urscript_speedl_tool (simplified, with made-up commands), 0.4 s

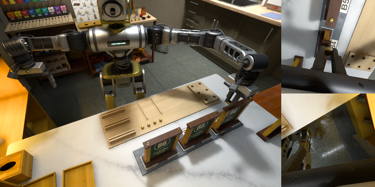R -495 479 533, 0 100 0, -99 0 -16, 110. L 405 507 447, -1 100 -1, -41 0 91, 16. Base. Camera 1512, -1 71 71, 100 1 0

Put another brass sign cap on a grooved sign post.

right: speedl(in_tool([0.000, 0.000, 0.000, 0.00, 0.00, 0.00]), a=5)
right: rq_move(0)
left: speedl(in_tool([-0.014, -0.011, -0.001, 0.00, 0.00, 0.00]), a=5)
left: rq_move(255)
set_base([0.000, 0.000, 0.000])
